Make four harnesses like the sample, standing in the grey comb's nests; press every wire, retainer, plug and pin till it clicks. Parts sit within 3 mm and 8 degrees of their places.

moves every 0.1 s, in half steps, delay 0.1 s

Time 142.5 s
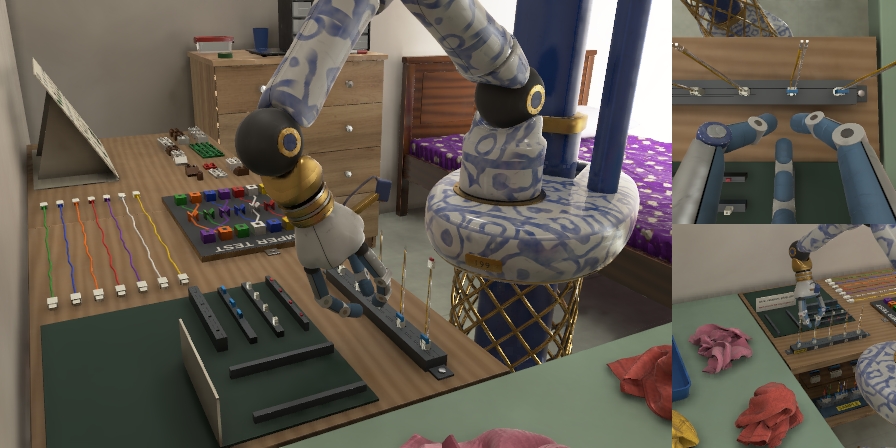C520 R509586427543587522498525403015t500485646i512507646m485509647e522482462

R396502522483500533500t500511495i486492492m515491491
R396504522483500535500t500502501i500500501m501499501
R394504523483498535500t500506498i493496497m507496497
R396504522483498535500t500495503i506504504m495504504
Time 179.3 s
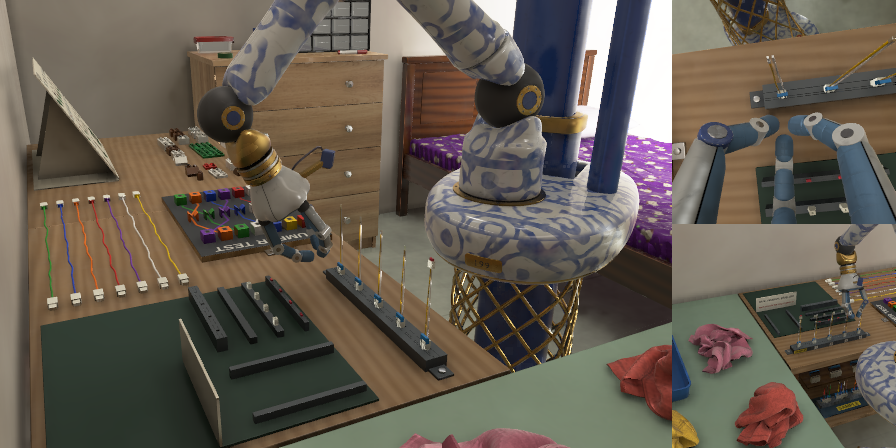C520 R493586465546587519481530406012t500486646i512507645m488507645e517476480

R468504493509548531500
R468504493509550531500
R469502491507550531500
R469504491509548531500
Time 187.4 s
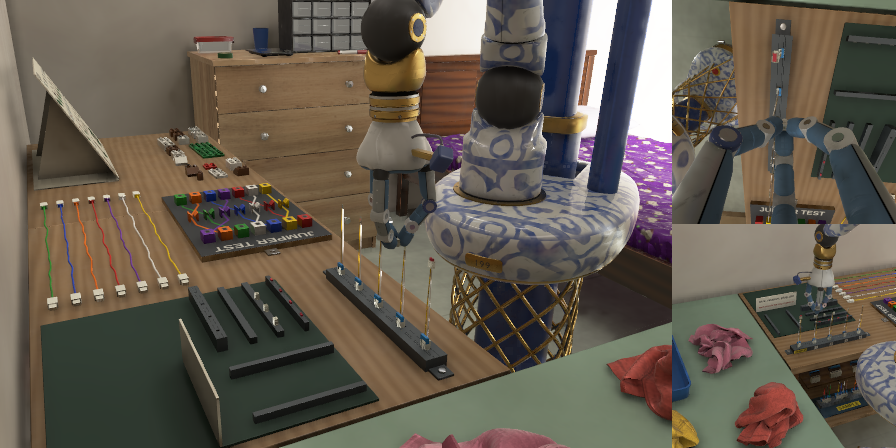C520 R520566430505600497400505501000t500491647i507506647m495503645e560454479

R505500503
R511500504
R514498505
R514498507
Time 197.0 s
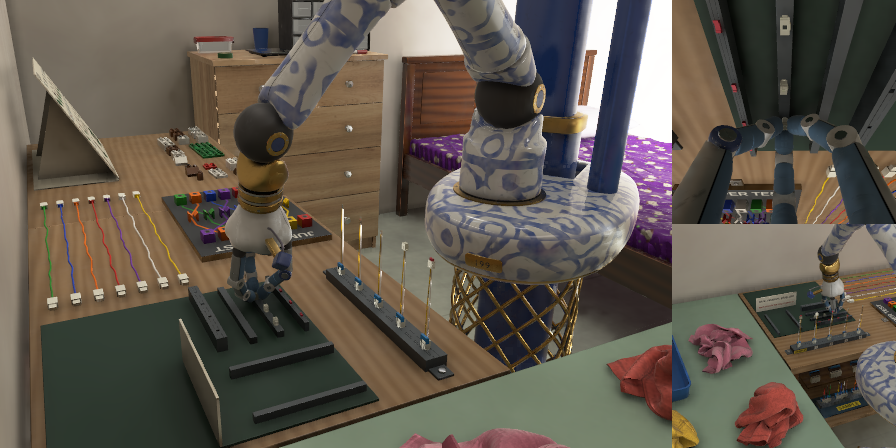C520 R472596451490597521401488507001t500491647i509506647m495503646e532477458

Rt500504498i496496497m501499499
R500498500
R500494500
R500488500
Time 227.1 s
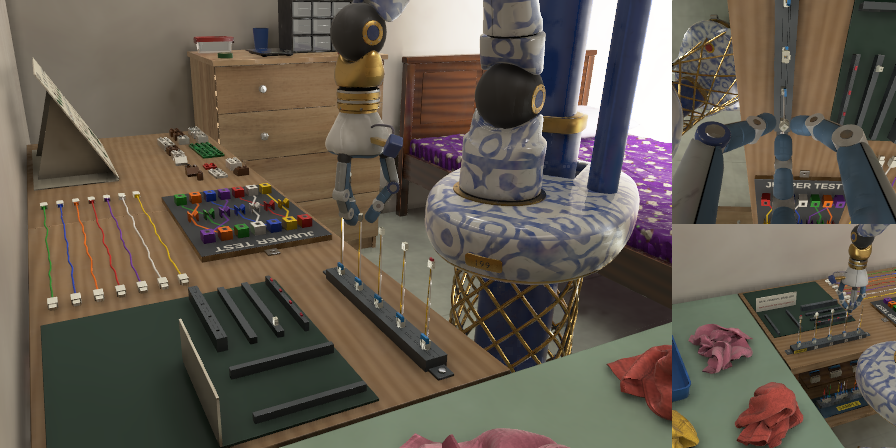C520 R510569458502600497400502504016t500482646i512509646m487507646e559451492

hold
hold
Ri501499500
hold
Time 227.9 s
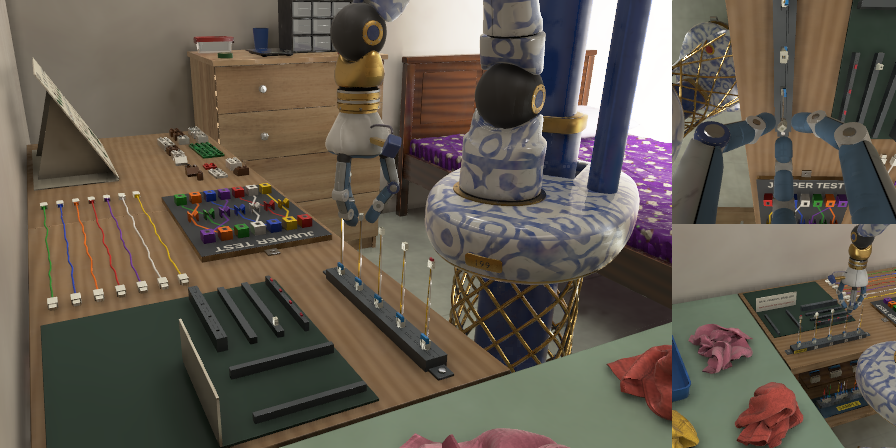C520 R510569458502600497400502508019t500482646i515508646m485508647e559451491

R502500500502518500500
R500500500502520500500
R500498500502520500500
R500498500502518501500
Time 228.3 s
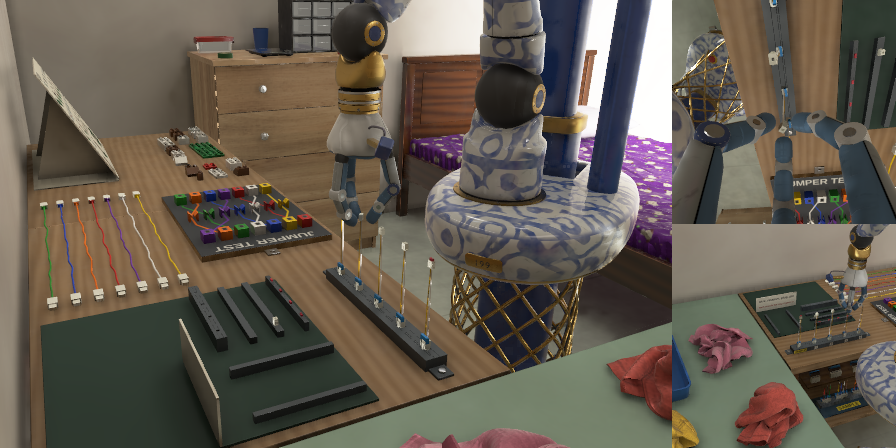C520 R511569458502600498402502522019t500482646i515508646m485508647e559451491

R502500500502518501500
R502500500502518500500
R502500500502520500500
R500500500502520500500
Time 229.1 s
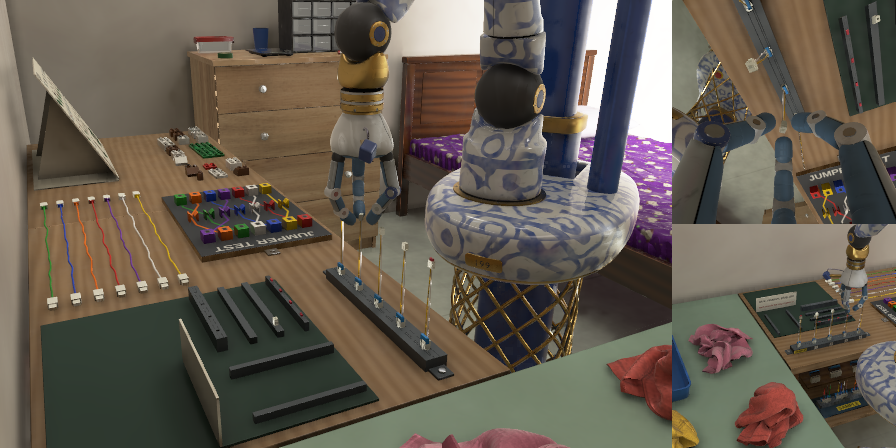C520 R511569458501600501412500548019t500482646i515508646m485508647e560451490

R500500500502518500500
R500500498502518500500
R500500500502518501500
R502498500502518501500
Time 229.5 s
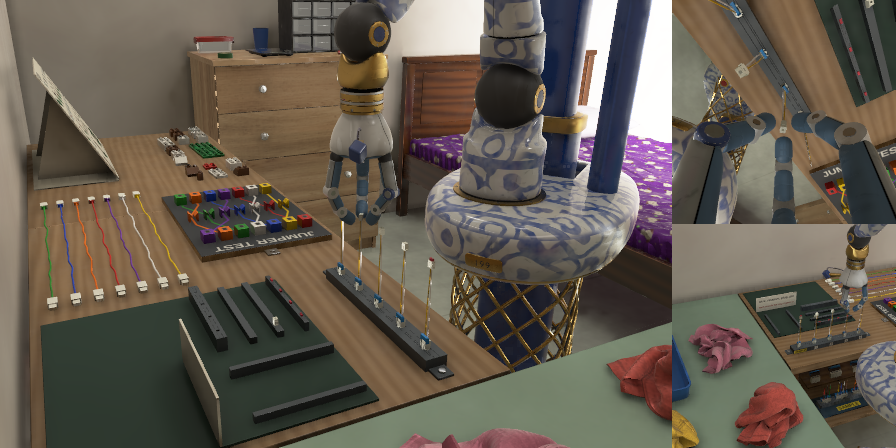C520 R511569458501600502420500560019t500482646i515508646m485508647e560451490

R502498500502520500500
R500500500502520500500
R500500500502518500500
R500500500502510500500
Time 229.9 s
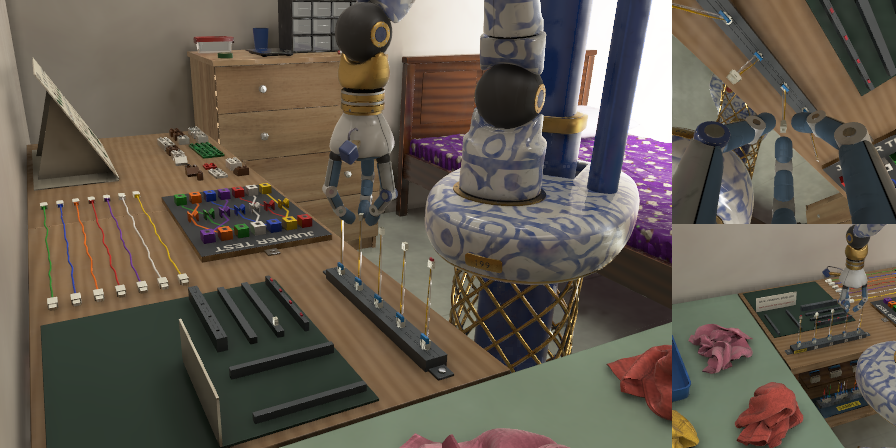C520 R511569458501600503429499570019t500482646i515508646m485508647e560451490

hold
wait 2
Rt500505500i496498500m505498500
hold
Rt500505500i496498500m505497500
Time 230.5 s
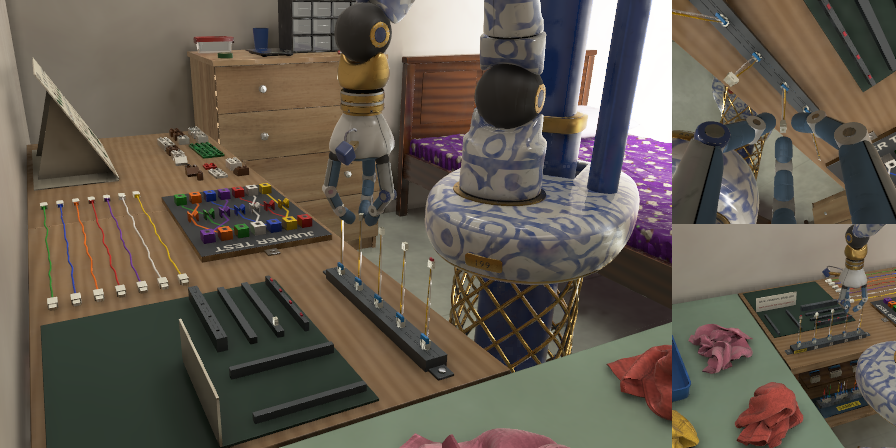C520 R511569458502600504431498572017t500483646i514508646m486508647e560452489

Rt500505500i496498500m505497500
Rt500505500i496498500m505497500
Rt500505500i496498500m505497500
Rt500501499i499499499m502499499
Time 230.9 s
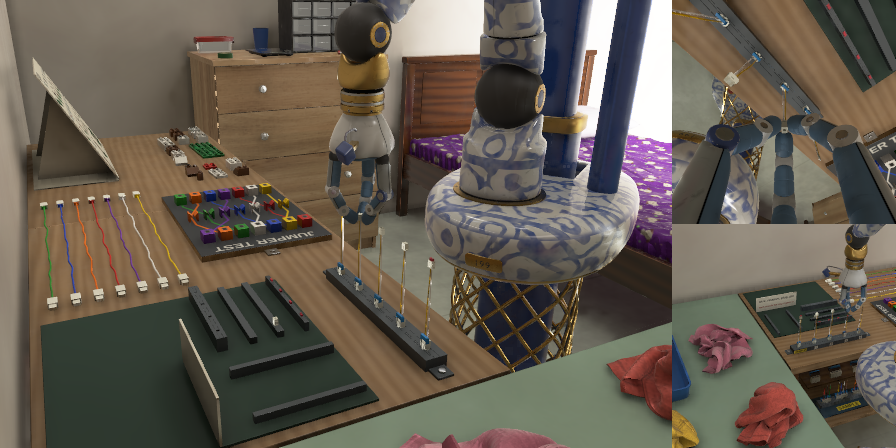C520 R511569458502600504431498572005t500490647i510506647m492505647e560452489

Rt500505497i493495495m506496495
Rt500509494i487491491m512493491
Rt500513493i484489489m514492490
Rt500508496i490493494m507496496
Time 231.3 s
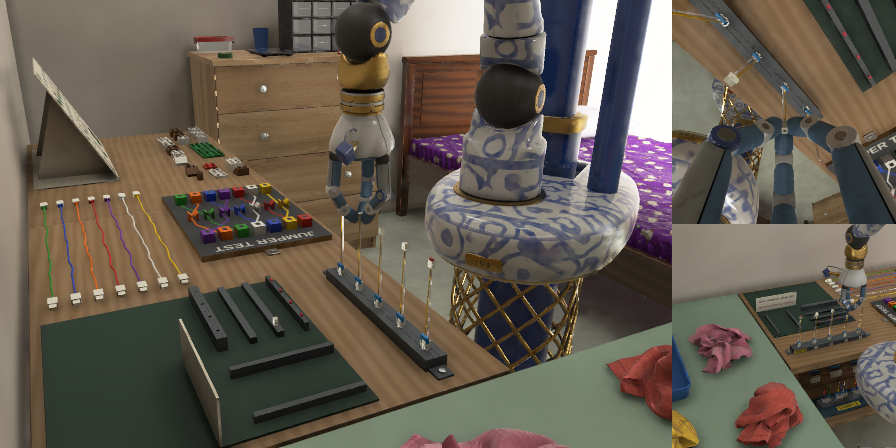C520 R511569458502600504431498572000t500491646i508506646m495502645e560452489

Ri491492494
Rt500507496i491493494m507497496
Rt500509495i489492493m509496494
Rt500503501i498498501m499501503
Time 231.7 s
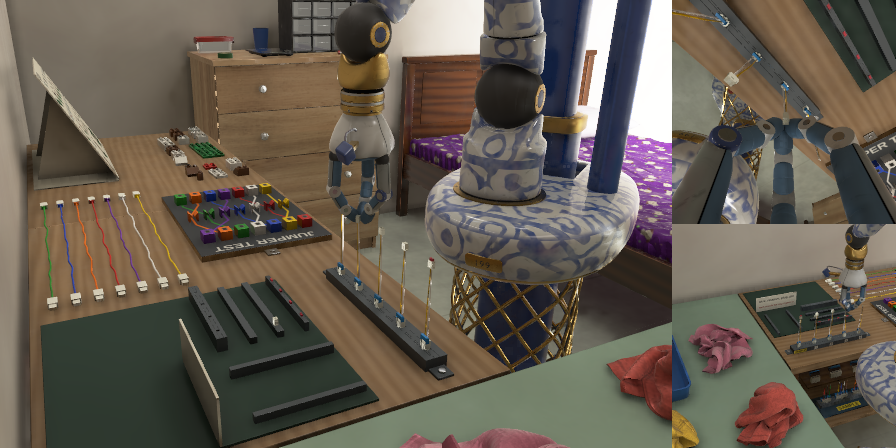C520 R511569458502600504431498572000t500492646i506505645m498501644e560452489

hold
Rt500505500i497496500
Rt500504498i497497498m499501500
Rt500500498i500500498m496502500
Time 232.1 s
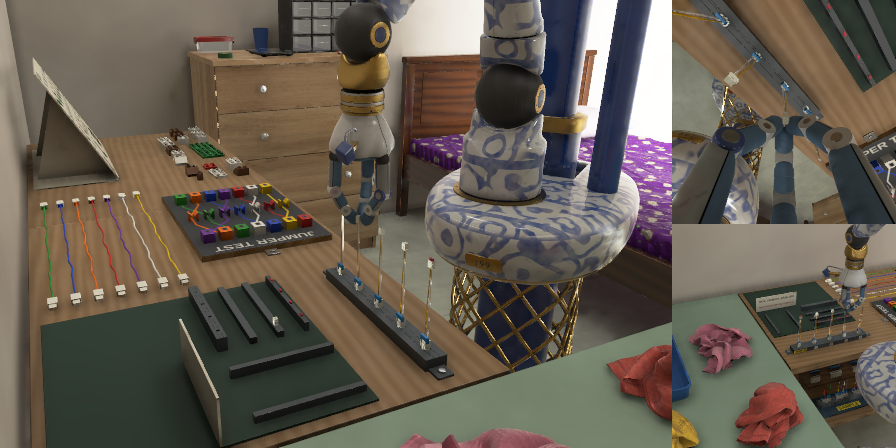C520 R511569458502600504431498572000t500491648i508505648m496503647e560452489

Rt500494499i505503499m491504500
Rt500491499i507504499m490505500
Ri507504500
hold
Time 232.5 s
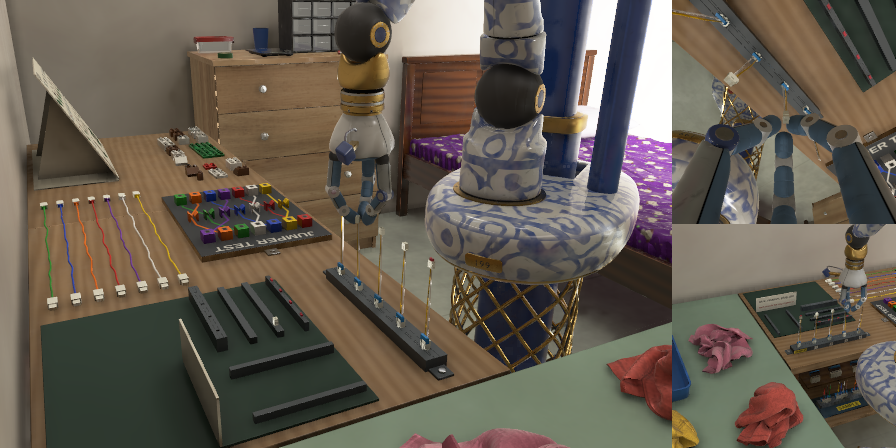C520 R511569458502600504431498572010t500486647i511506647m489506646e560452489

hold
hold
hold
hold
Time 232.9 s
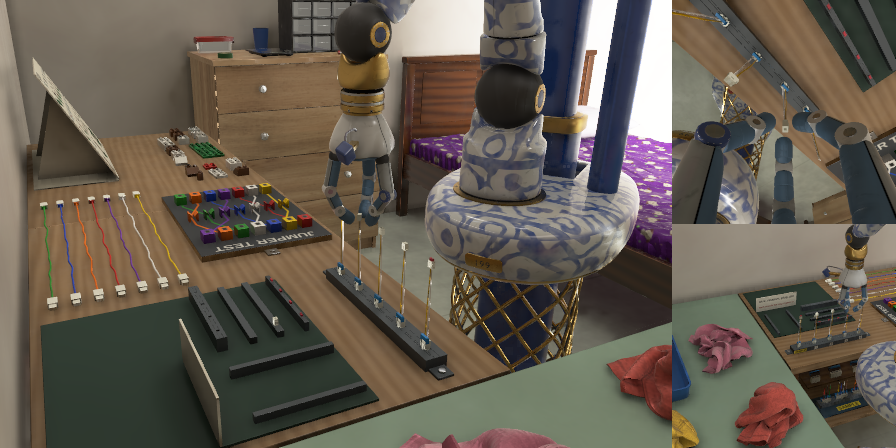C520 R511569458502600504431498572020t500482647i516509647m485509647e560452489

hold
R500500500500492500500
R500500498498486500500
R500500498498484500500
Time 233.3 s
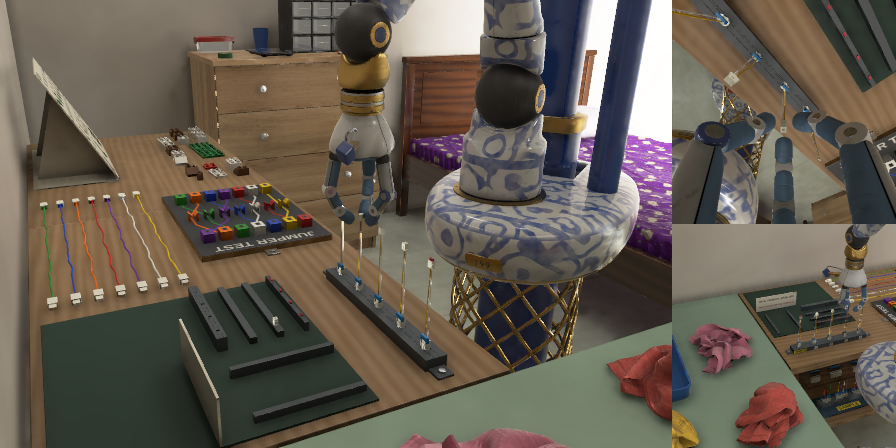C520 R511569458502600504429498571020t500482647i516509647m485509647e560452489

R500500500498482500500
R500500500500482500500
R500498498500482500500
R498500499498484500500
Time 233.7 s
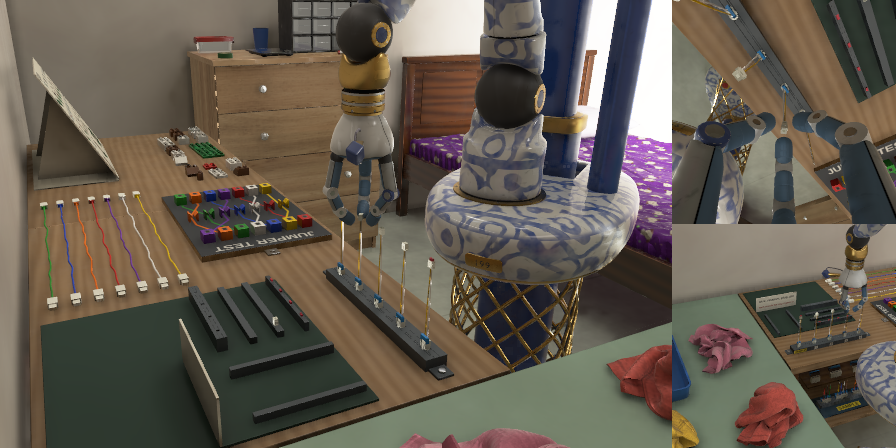C520 R511569458501600503421499561020t500482647i516509647m485509647e560451490

R498500499498484500500
R500500498498482500500
R500500498498482500500
R500500500498484500500
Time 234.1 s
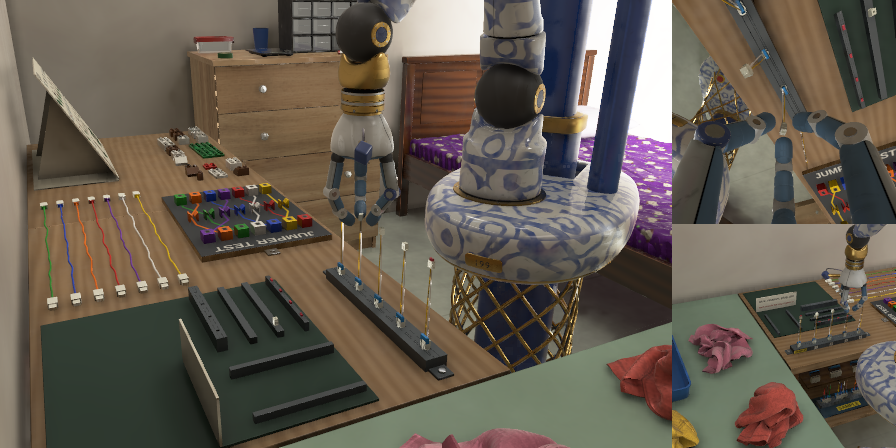C520 R511569457500600502414499551020t500482647i516509647m485509647e560451490

R500500500500484500500
R500500498500482500500
R500500498498482500500
R500500498498482500500
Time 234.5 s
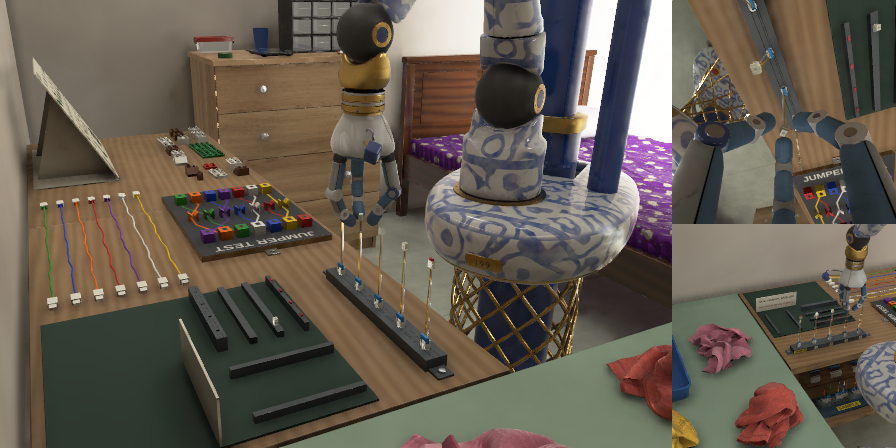C520 R511569457500600501408500540020t500482647i516509647m485509647e560451490

R500498500500484500500
R498500500500490500500
hold
R500500500
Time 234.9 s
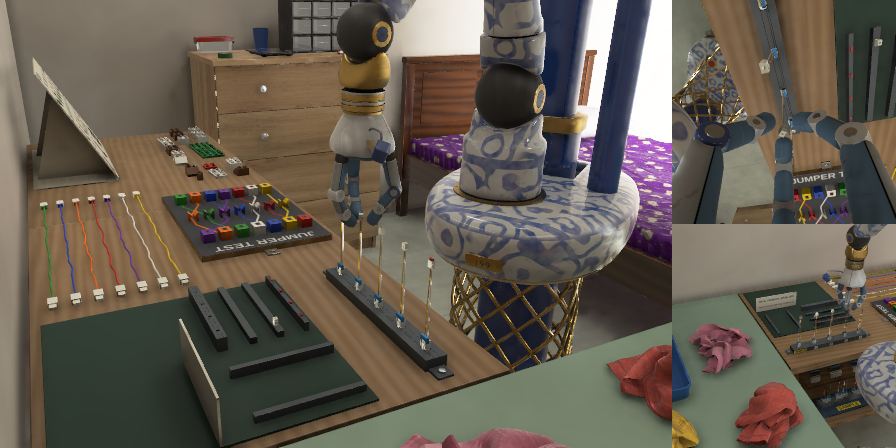C520 R511569457500600501404500529020t500482647i516509647m485509647e560451490

hold
Rt500503500i497499500m502499500
Rt500505500i495497500m504498500
Rt500505500m504498500
Rt500505500i495497500m504498500
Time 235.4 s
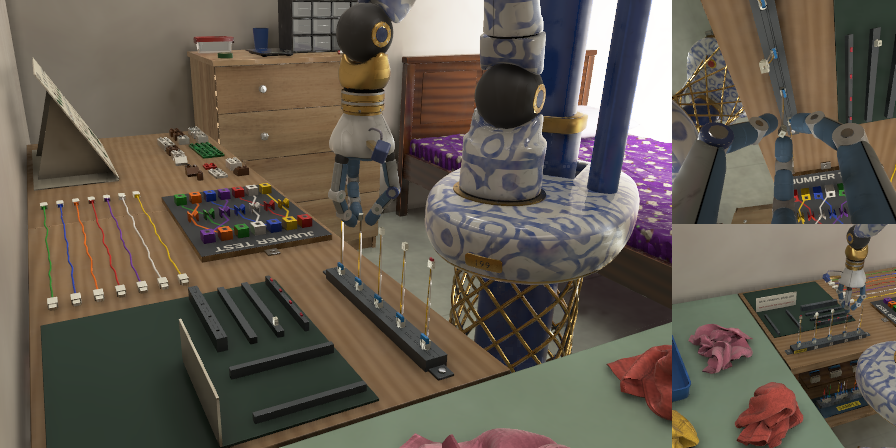C520 R511569457500600500404500529014t500485647i513508647m487507647e560451490

Rt500505500i495497500m504498500
Rt500505500i495497500m504498500
Rt500505500i495497500m505497500
Rt500503498i496498497m504498497
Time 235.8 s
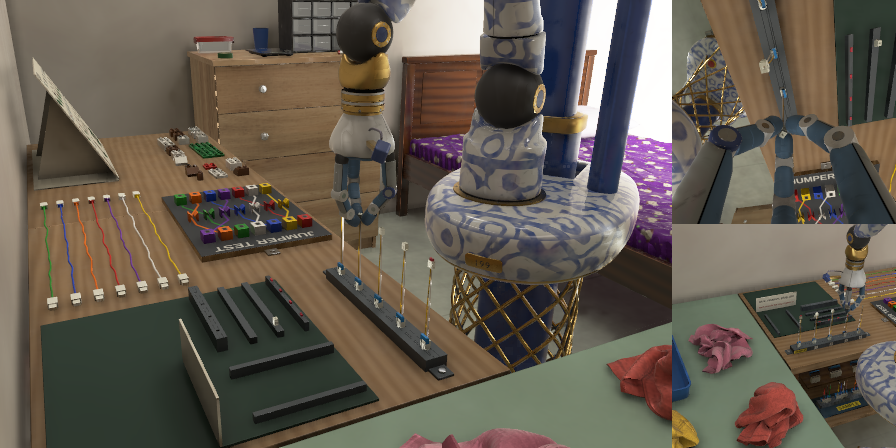C520 R511569457500600500404500529006t500490647i509505648m490506647e560451490

Rt500505496i491495494m508495494
Rt500508494i488493491m512493492
Ri489494493m511493493
Rt500507496i492495495m508495495
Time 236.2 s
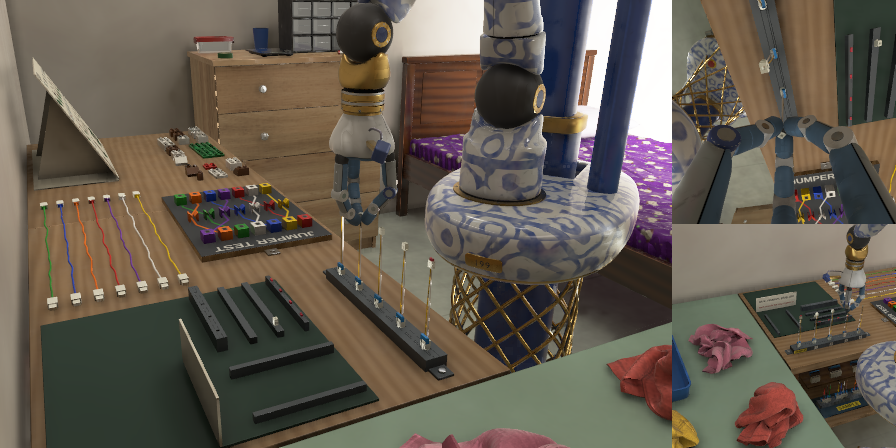C520 R511569457500600500404500529003t500490646i507504646m491506646e560451490

Rt500506498i494497497m506495497
hold
Rt500506497m506495496
Ri494496496
hold
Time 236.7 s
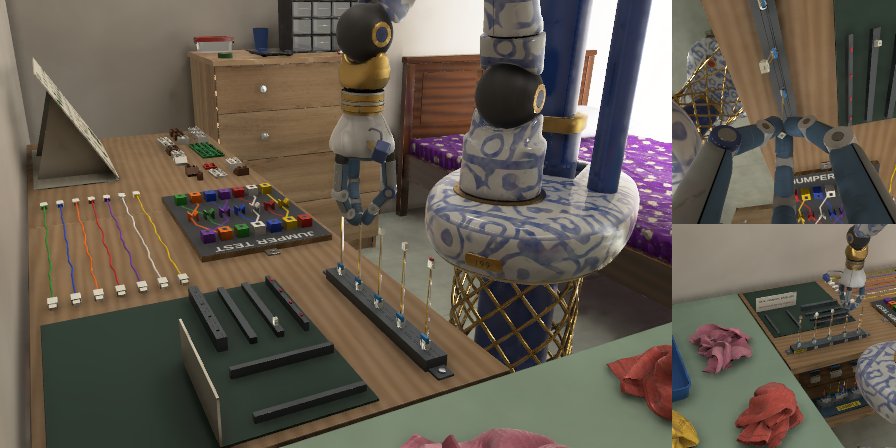C520 R511569457500600500404500529004t500490647i507505646m491506646e560451490

hold
hold
R495500497501500496500
R491500496502500491500
R488500494504500491500
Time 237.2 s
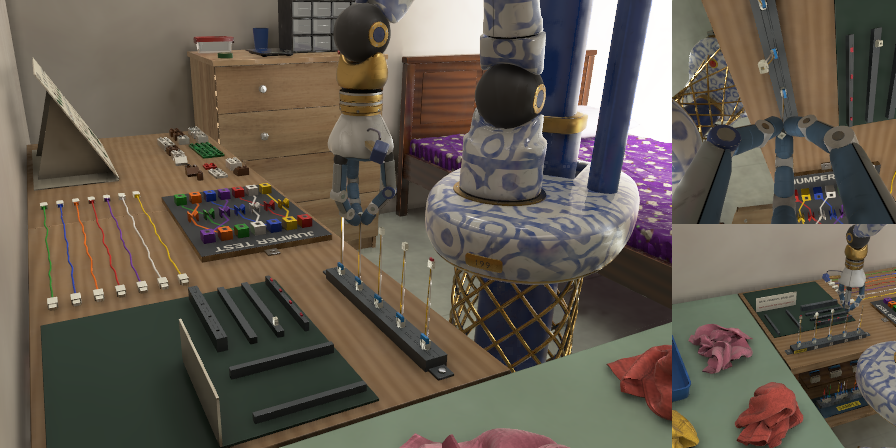C520 R510569457502600501404501529004t500490646i508504646m491506646e559452490

R490498494504500491500
hold
R496500499
Rm506494496
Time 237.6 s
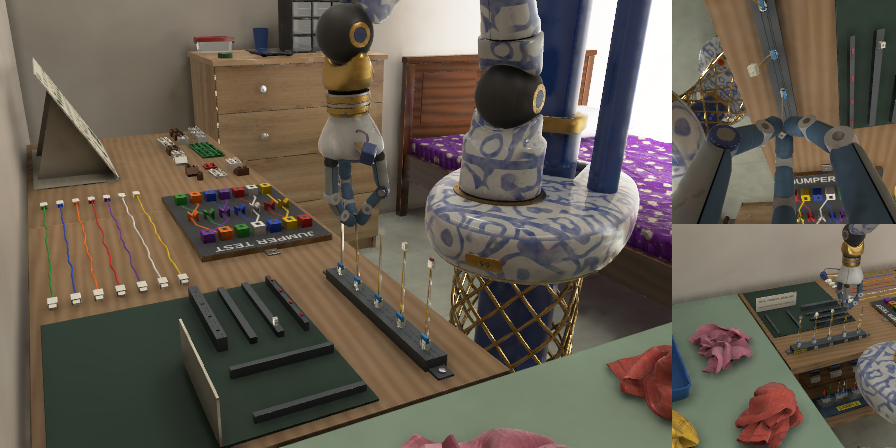C520 R509569456507600503405506529004t500490646i508504646m491506646e556453487

R500500500
hold
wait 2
R496500499501500498500
R493502497503500497500
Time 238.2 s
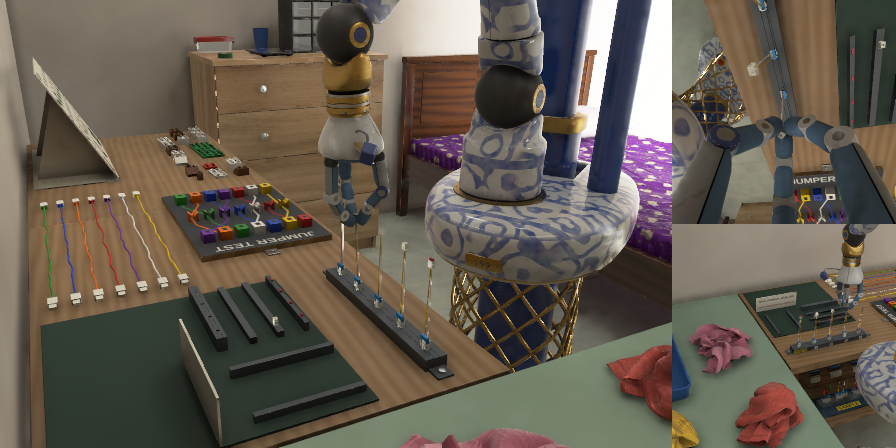C520 R509569456507600503405506529004t500490646i508504646m491505646e556453487

Rt500507497m507493496
Ri493496496
R500500500t500508496
Rm507493495
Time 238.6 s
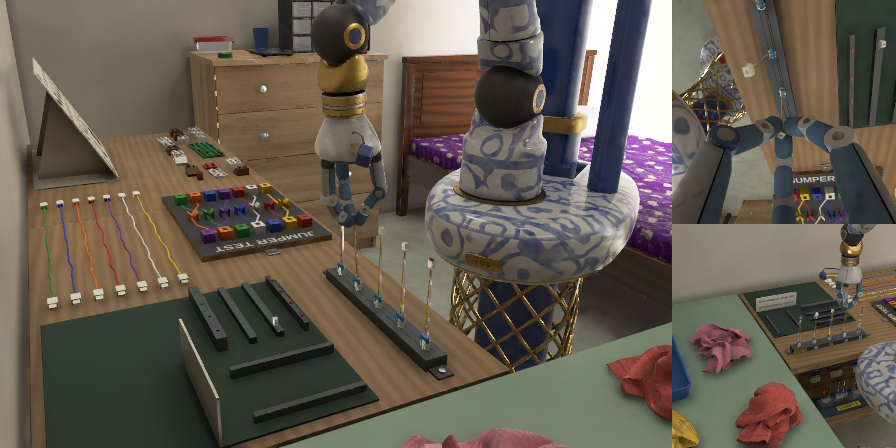C520 R508569455508600504405506529004t500490647i508504646m491505646e554454485

Ri493495496
Rm508493495
Rt500509496i492495496
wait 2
R495502497500500498500t500509495i491495495m509492494
R493502496501500496500
hold
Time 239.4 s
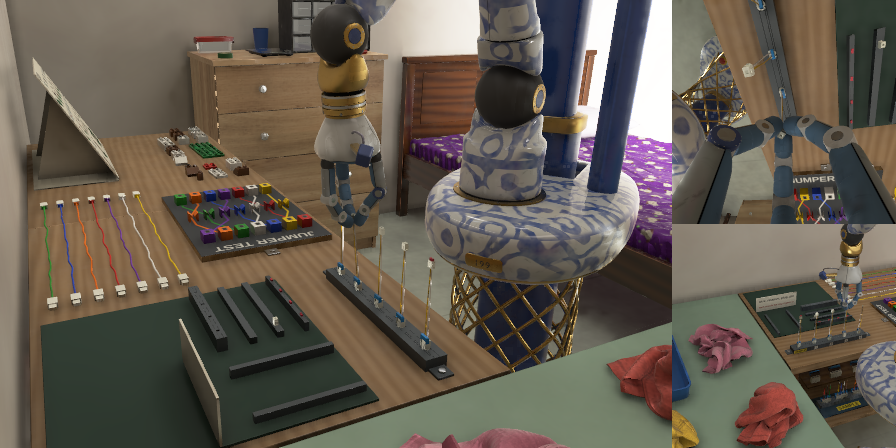C520 R508569455509600504405507529003t500490647i508504646m491505646e554454485

hold
Ri493496496
hold
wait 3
R498496499
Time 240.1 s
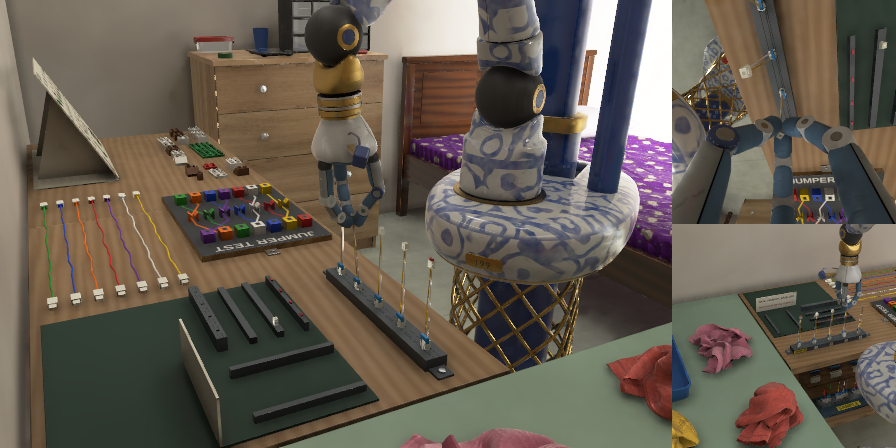C520 R507569455510599505405508529003t500489647i507503646m491504646e553454484

R498492499
R498490500
R498488500
R498488499
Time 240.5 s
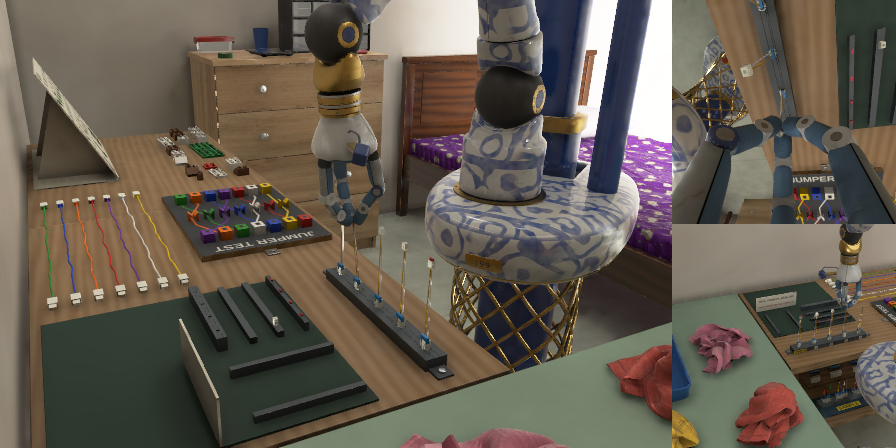C520 R507568455510599505405508529003t500489647i507503646m491504646e553454484

Rt499511495i494495496m508492494
hold
Ri496496497
Ri497498498m505491495
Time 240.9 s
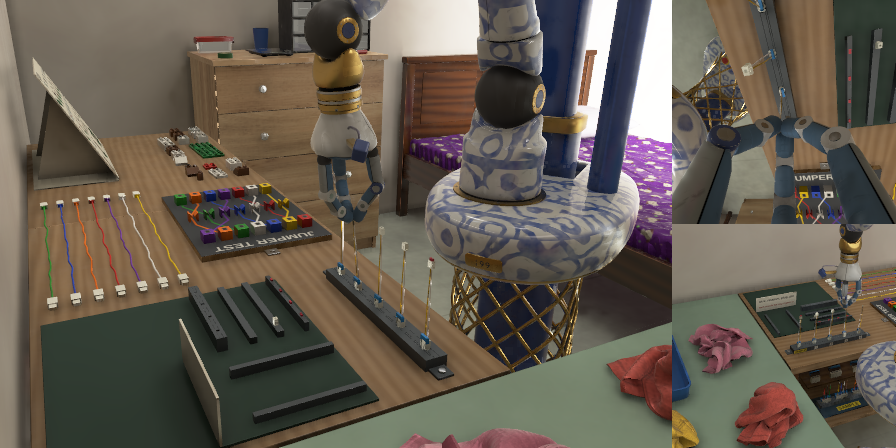C520 R507567455510599505405508529000t500489647i505502645m493505645e554454485

Rt500510495i499500500m502492498
Rt500508495i501501500m500493498
hold
R500500502t500510495m501493498
R507500504497500505500i499499500
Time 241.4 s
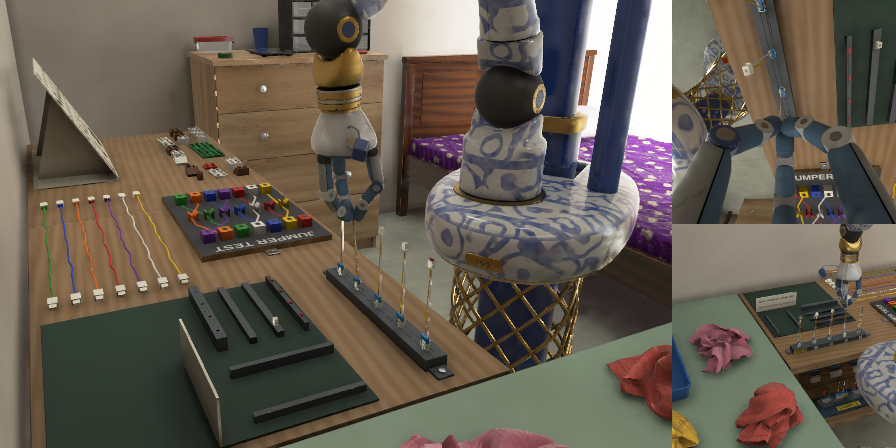C520 R507567455510599505405508529001t500489647i506502645m493505645e554454485

R514498507494500510500
R518498508493500514500
R516500509494500512500t500506497i495498497m502495498
R512502506497500507500t500499500i498499498m501499499
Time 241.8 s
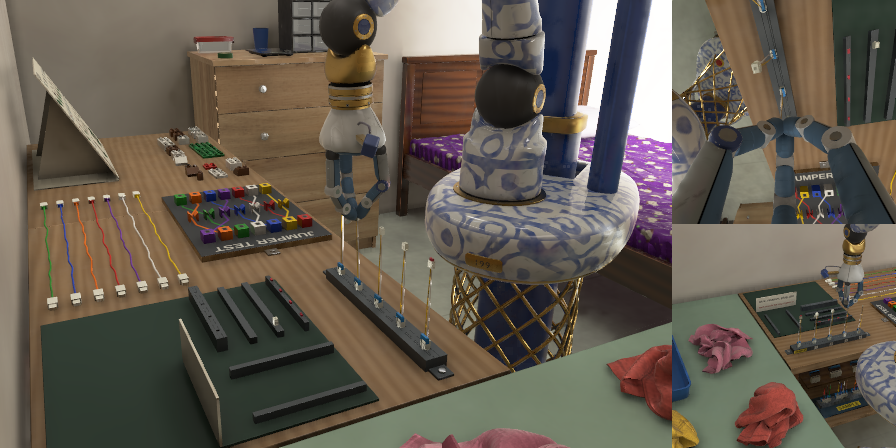C520 R509567456504600502404503529000t500493645i507503646m493505645e558452489

R505502503t500497501i500499499m500501500
Rt500496501i502500500m499501500
R500502500500500500500t500496501i502500500m498502500
Rt500496500i502501500m497502500
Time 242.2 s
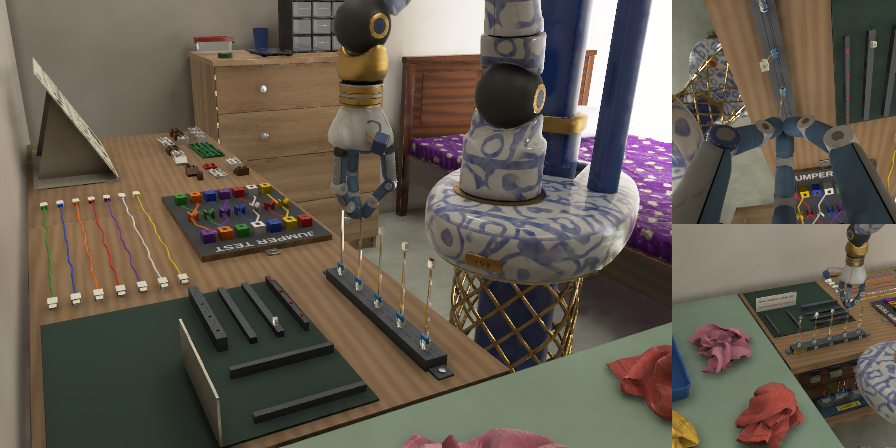C520 R510567457501600500404500529003t500490646i508503646m492506645e560451491

Rt500494500i506503500m494504500
Rt500494500i506504501m494503501
Ri506504501m495502501
Rm497500501
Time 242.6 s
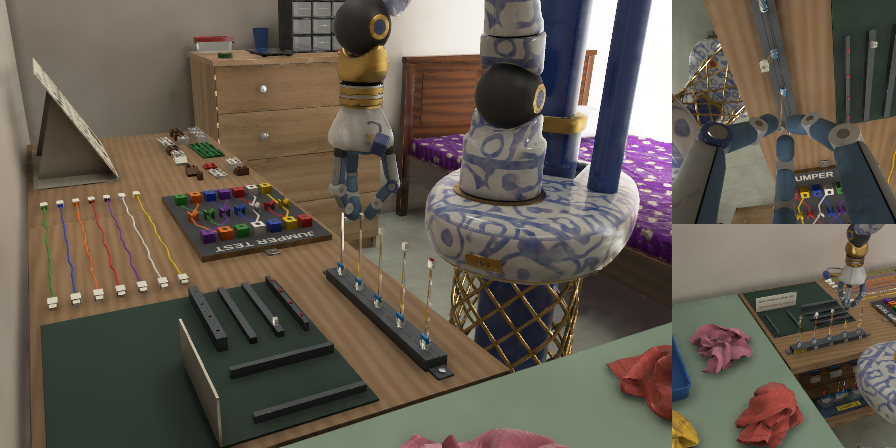C520 R510567457500600500404500529014t500484646i512506646m488509645e560451491

Ri502502500
hold
hold
R502510501500504500500
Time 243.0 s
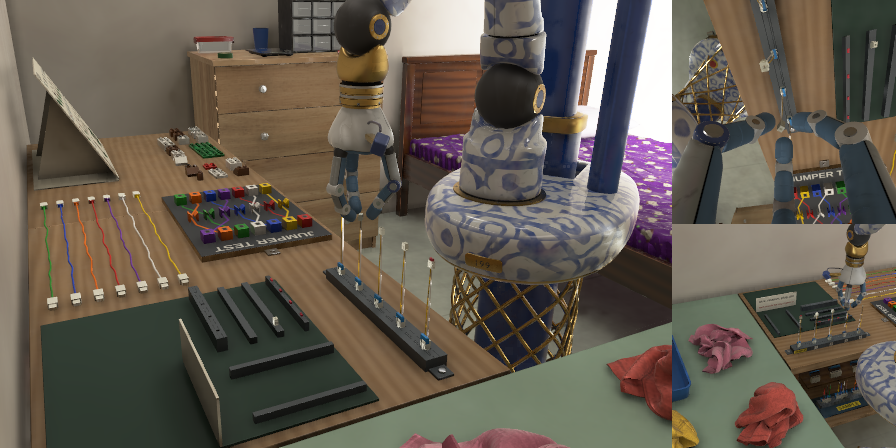C520 R510567457501600500404500529020t500482646i515508646m485509646e560451491

R505518503500508500500
R503514503
hold
hold
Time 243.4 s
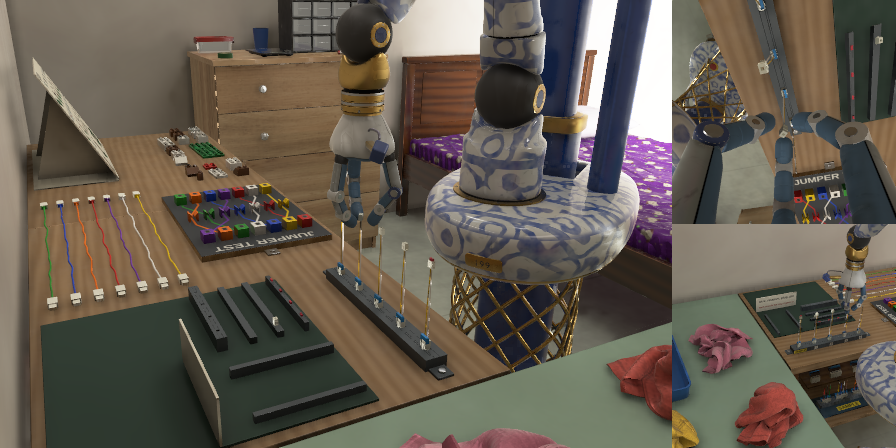C520 R511569457500600500405500532020t500482646i516509646m485509646e560451490

hold
Rt500504500i496498500m503498500
hold
Rt500504500m504498500
Rt500504500i496498500m504498500
Rt500504500i496498500m504498500
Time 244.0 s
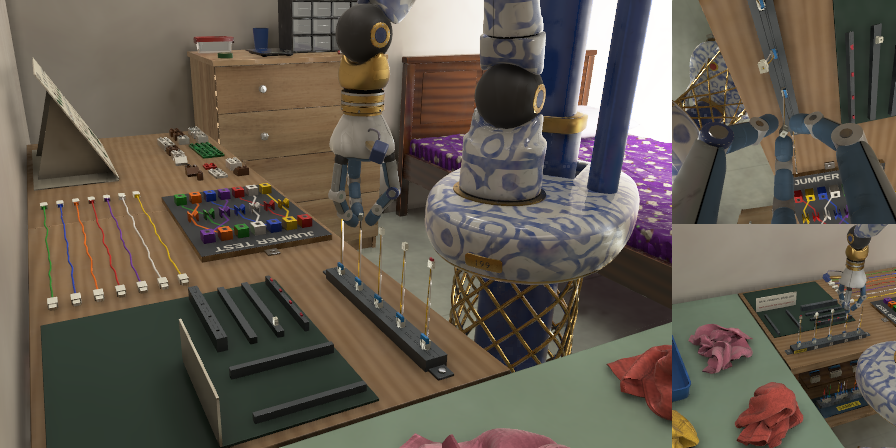C520 R511569457501600500405500532013t500486646i512507646m488507646e560451490

Rt500504500i496498500m504498500
Rt500504500i496498500m504498500
Rt500501499i499499499m501499499
Rt500508495i489494493m510494493
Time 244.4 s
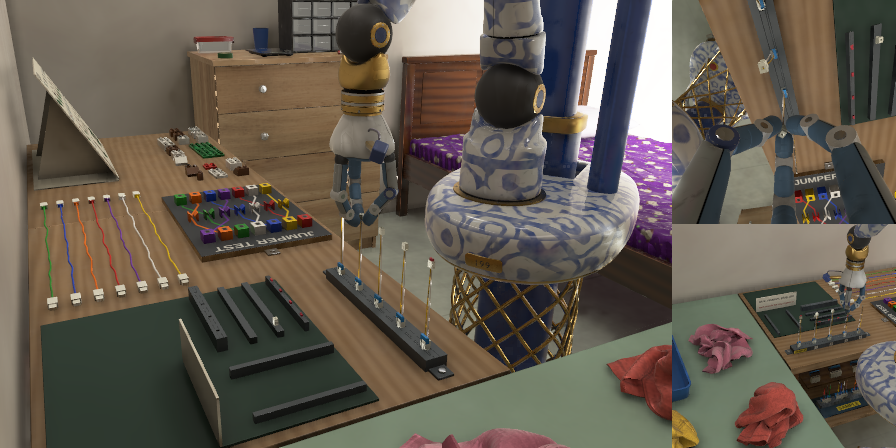C520 R511569457501600500405500532006t500489647i509506647m491506647e560451490

Rt500515490i480488485m520488485
Rt500520488i475485481m524486481
Ri478485482
Ri482486484m519490485
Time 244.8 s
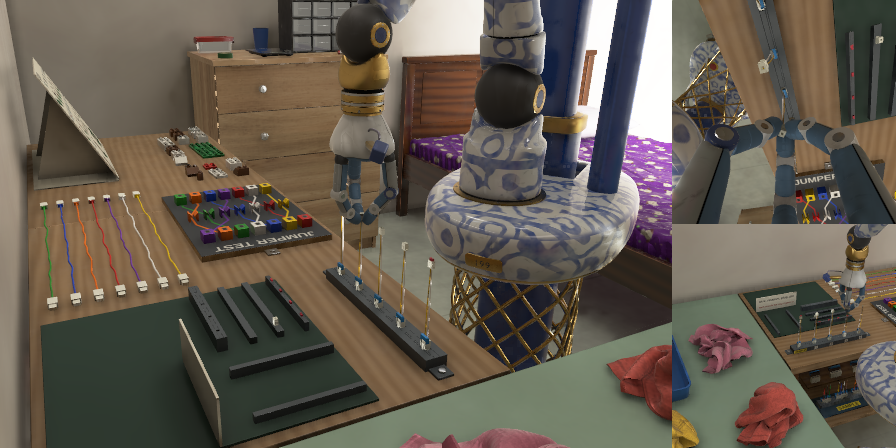C520 R511569457501600500405500532000t500492645i503505643m497501643e560451490

hold
Rt500498502i504500503m497504504
Rt500502501i502498503m499503504
Rt500503501m500502503
Rt500506500i497497500m503500501
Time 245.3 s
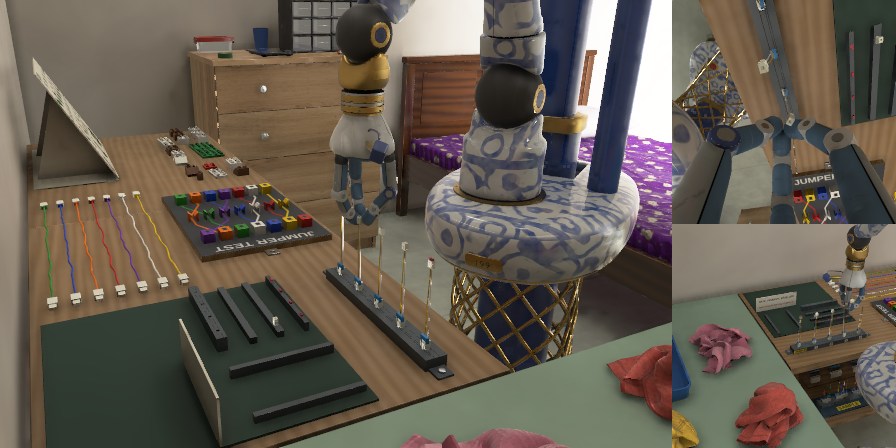C520 R511569457501600500405500532001t500490647i506505646m494502645e560451490

Rt500505498i495496497m505498498
R499500502t500506497i494495497m506497497
R499500504t500506497i493495497m507497497
R499500504t500503498i496497498m504498498
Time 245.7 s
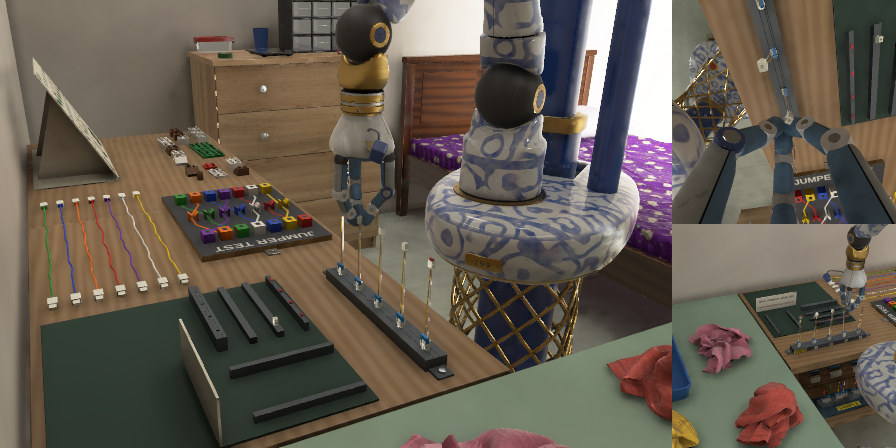C520 R511569457501600500405500532000t500492647i506504647m494503647e560451490

Rt500497499i502501499m498502499
Rt500491499i509504499m492505499
Rt500490499i510505499m490506499
Rm492505500
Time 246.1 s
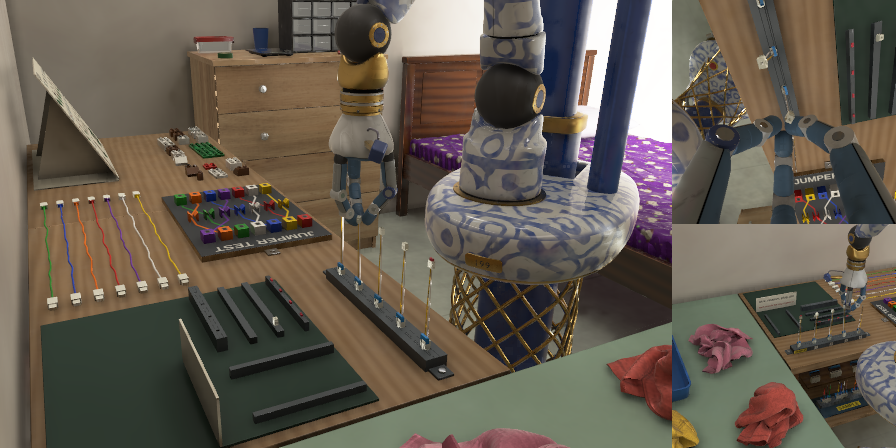C520 R511569458501600500405500532008t500487647i510506647m490505646e560451491

hold
hold
hold
hold
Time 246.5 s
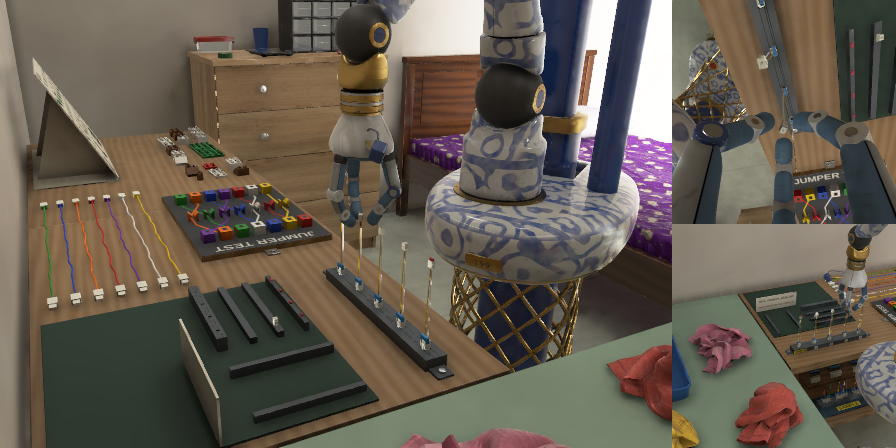C520 R511569458501600500405500532021t500481646i516509647m484509646e560451491

hold
hold
hold
hold
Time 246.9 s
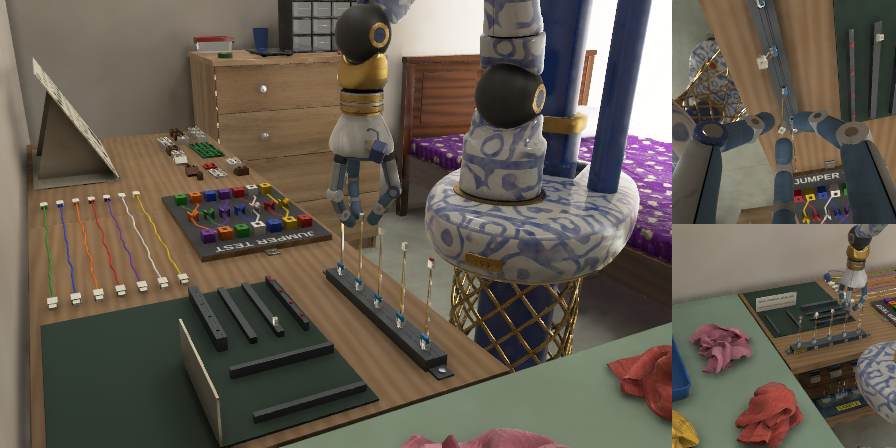C520 R511569458501600500405500532022t500481646i516509647m484509646e560451491

hold
hold
hold
hold
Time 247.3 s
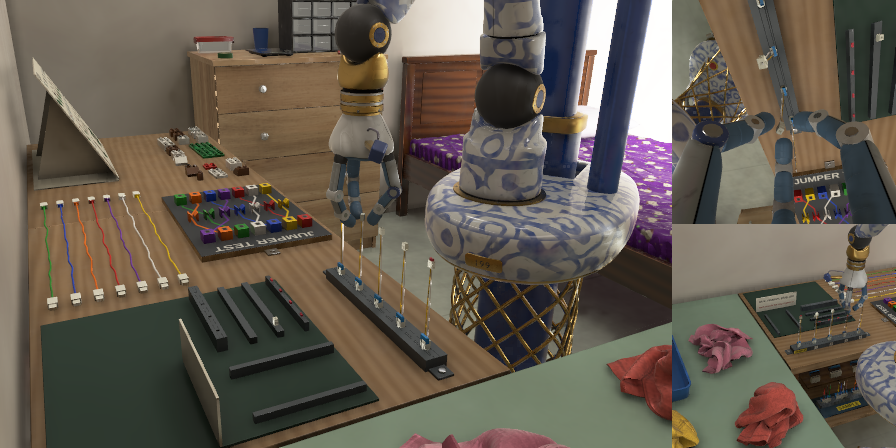C520 R511569458501600500405500532022t500481646i516509647m484509646e560451491

hold
hold
hold
hold
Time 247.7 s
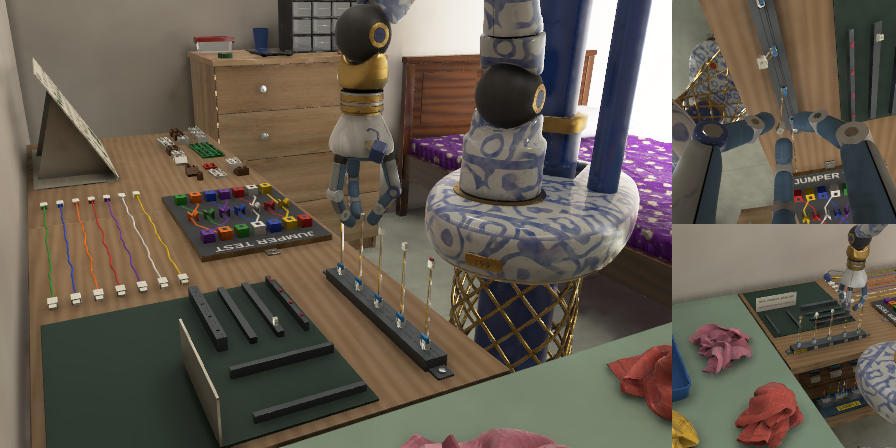C520 R511569458501600500405500532022t500481646i516509647m484509646e560451491

hold
hold
hold
hold
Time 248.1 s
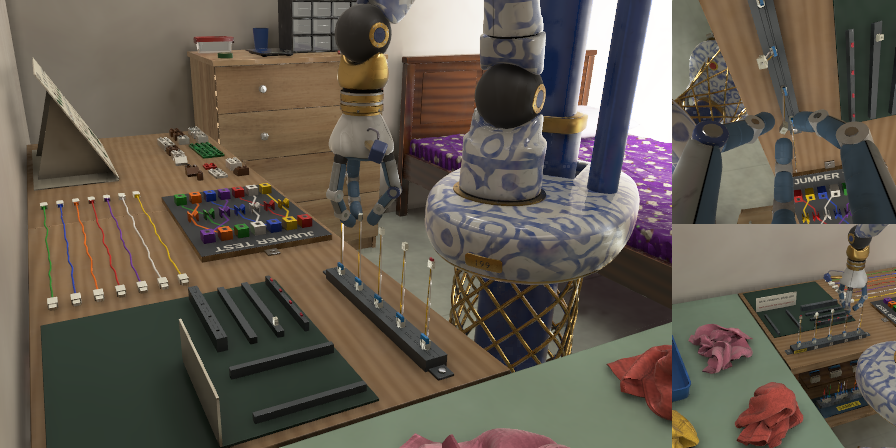C520 R511569458501600500405500532022t500481646i516509647m484509646e560451491

hold
hold
hold
hold
